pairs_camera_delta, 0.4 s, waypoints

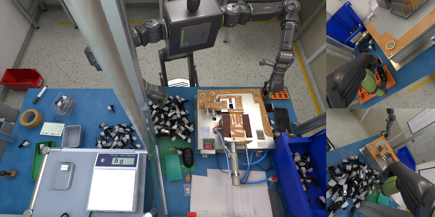R -20 -28 871, 7 59 80, 98 -17 4, 5, tips 15 32 124, 15 61 125, 6 44 74, -10 40 66, -22 39 60. L 608 -97 1092, 3 35 93, 7 -93 35, 32, tips 15 -13 111, 16 -75 107, 6 -45 62, -10 -43 56, -21 -42 51. Base. Camera 1014, -3 -41 -91

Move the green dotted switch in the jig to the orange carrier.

R: position x=+0 y=+0 z=+0 grip=+1 thumb thumb_x=-1 thumb_y=+0 thumb_z=+0 index index_x=+0 index_y=+0 index_z=+0 middle middle_x=+0 middle_y=+0 middle_z=+0 ring ring_x=+0 ring_y=+0 ring_z=+0 little little_x=+0 little_y=+0 little_z=+0 | L: position x=+1 y=+3 z=+8 rotation rx=+0.4 ry=-0.2 rz=+0.0 grip=-15 thumb thumb_x=+1 thumb_y=-9 thumb_z=-2 index index_x=+1 index_y=+8 index_z=-2 middle middle_x=+0 middle_y=+0 middle_z=+0 ring ring_x=+0 ring_y=+0 ring_z=+0 little little_x=+0 little_y=+0 little_z=+0 | base forward=+0 left=+0 turn_left=+0.0
